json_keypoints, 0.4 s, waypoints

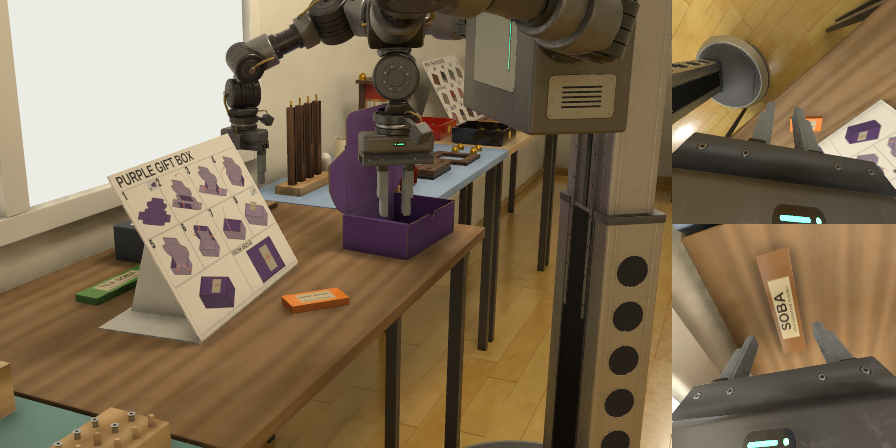R 561 -558 99, 0 0 -100, -82 57 0, 77. L 365 215 211, 0 0 -100, 100 -1 0, 25. Base. Camera 661 1453 546, -15 -95 -27, -99 16 0
{"right": {"points": [560.6, -557.5, 218.5, 600.6, -585.3, 98.6, 520.8, -530.0, 98.4]}, "left": {"points": [365.0, 215.2, 331.2, 387.4, 214.9, 211.2, 342.3, 215.2, 211.2]}, "base": [0.0, 0.0, 0.000]}

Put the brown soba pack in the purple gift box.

{"right": {"points": [552.2, -562.3, 134.7, 592.0, -590.2, 14.7, 512.1, -534.9, 14.7]}, "left": {"points": [365.3, 215.2, 331.0, 387.6, 215.0, 211.0, 342.4, 215.2, 211.1]}}
